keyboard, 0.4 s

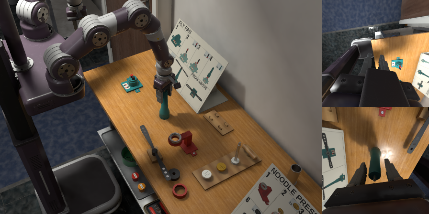R 14 1186 1199, 0 100 1, -65 1 -76, 52. L -408 1062 1549, 0 100 0, 98 0 19, 24. Base. Camera 2121, 0 72 69, 100 0 0

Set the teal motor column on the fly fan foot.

R> r2 x52
